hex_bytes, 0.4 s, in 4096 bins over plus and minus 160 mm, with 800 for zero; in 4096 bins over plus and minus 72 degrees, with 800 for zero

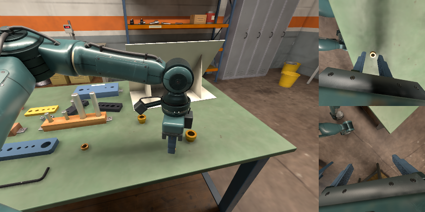R 442 148 169, 0 100 -1, 34 1 94, 110. L 37 310 272, 0 100 0, 16 0 99, 34. Base. Head 14 33. Camera 345, 0 55 84, 100 0 0

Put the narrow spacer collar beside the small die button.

8008008008008008000007F3817842800800800B1F800800800800800
